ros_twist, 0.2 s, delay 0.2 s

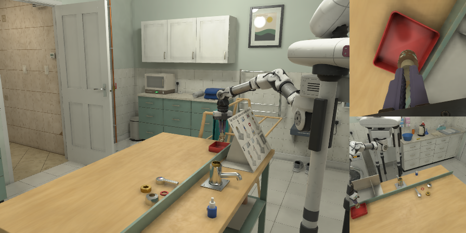R 873 -127 952, 0 0 -100, -43 -90 0, 8. Base. Camera -361 1059 1407, 81 -55 -21, -56 -83 0

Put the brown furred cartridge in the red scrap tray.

twist: {linear: {x: 0.001, y: 0.004, z: -0.098}, angular: {x: 0.00, y: 0.00, z: 0.00}}
gripper: {position: 0.000}
cmd_vel: {linear: {x: 0.000, y: 0.000}, angular: {z: 0.00}}
